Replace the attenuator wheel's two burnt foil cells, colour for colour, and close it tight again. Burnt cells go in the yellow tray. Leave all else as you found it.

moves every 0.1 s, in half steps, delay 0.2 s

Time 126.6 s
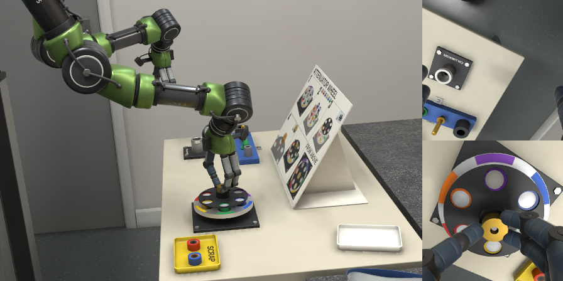C520 R494668624499600499559500419017t500482644i512516646m488517646e425582594 L451643754500600500459500591126t500575645i512426647m488426647e385589692

R498498499500488500500
hold
hold
hold
hold
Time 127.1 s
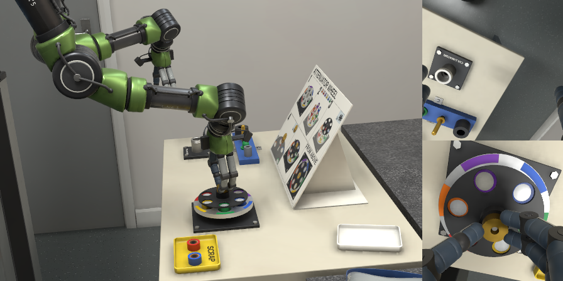C520 R494668624500600499545499411017t500483644i512516646m488517646e422583593 L451643754500600500459500591126t500575645i512426647m488426647e385589692

R496498500503516499500
R496496500503532499500
R496496500503544499500
R496496500502546501500
R498498499500486500500
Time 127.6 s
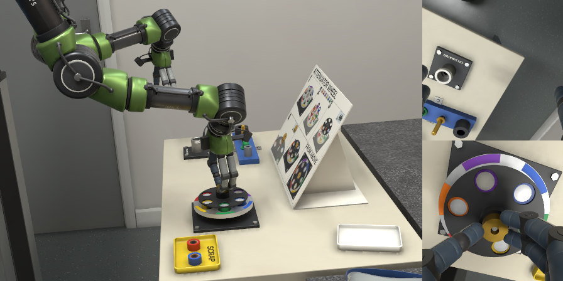C520 R494668624500600500541500409017t500483644i512516646m488518646e421584593 L451643754500600500459500591126t500575645i512426647m488426647e385589692

hold
hold
hold
R498498499500500500500t500520491
R497498501500500500500t500510496i500490497m500489496
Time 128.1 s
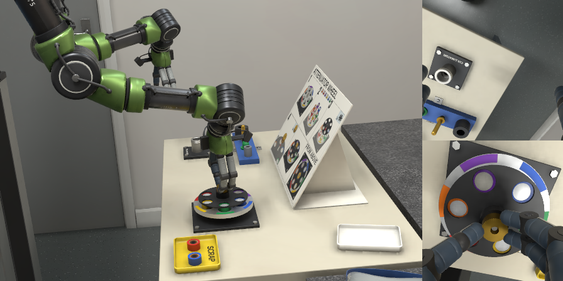C520 R494668624500600500541500409017t500483644i512516646m488517646e421584592 L451643754500600500459500591126t500575645i512426647m488426647e385589692

R496498500500498500500t500501500i500499500m500500501
R496496500500496500500t500499500i500501500m500501500
Rt500497500i500502500m500502500
R496496500t500496499i500503499m500503499
R497494501t500494500i500506499m500506499
R498486499t500492501i500509500m500509500
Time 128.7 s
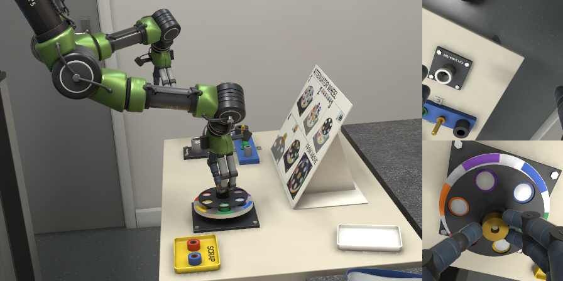C520 R494668624500600500543500410022t500480644i512519647m488520647e421584593 L451643754500600500459500591126t500575645i512426647m488426647e385589692

R496474499t500484501i500517500m500515500
R493452495t500478501i500522500m500521500
R485424494t500473501i500526500m500525500
R472404489t500477500i500523500m500523500
R459394484500502500500
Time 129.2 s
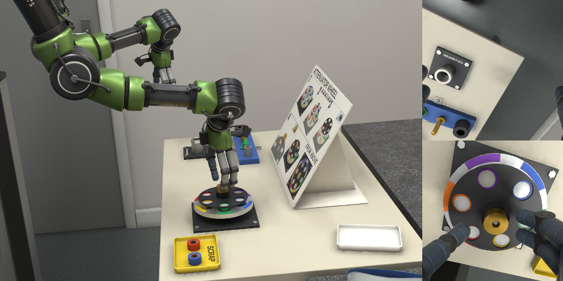C520 R494664625500600500543500410054t500464645i512535646m488535646e420584592 L451643754500600500459500591126t500575645i512426647m488426647e385589692

R450408480i500507500
R444430478500504500500
R444458478t500499500
R448480479
R455492482500502500500
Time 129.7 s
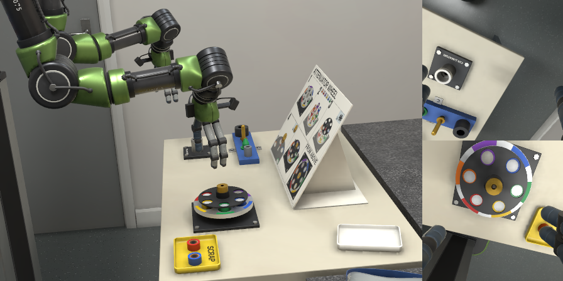C520 R486645622501600500542500409099t500441645i512558647m488557646e408588590 L451643754500600500459500591126t500575645i512426647m488426647e385589692

R468498487
R480500492
hold
hold
hold
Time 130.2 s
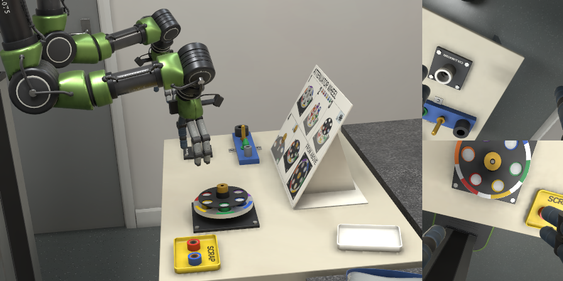C520 R478643619501600500540500409100t500441645i512558647m488557646e399589588 L451643754500600500459500591126t500575645i512426647m488426647e385589692

hold
R498498499
hold
hold
hold
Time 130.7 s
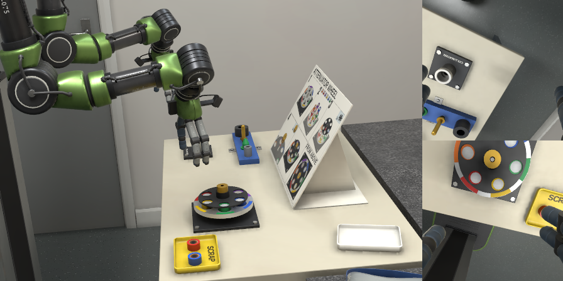C520 R478643618501600500540500409100t500441645i512558647m488557646e399589588 L451643754500600500459500591126t500575645i512426647m488426647e385589692

hold
hold
hold
hold
hold
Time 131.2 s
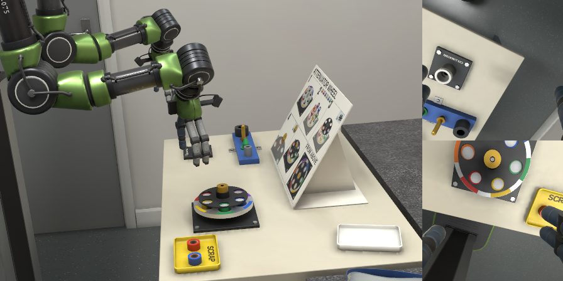C520 R478643618501600500540500409100t500441645i512558647m488557646e399589588 L451643754500600500459500591126t500575645i512426647m488426647e385589692

done
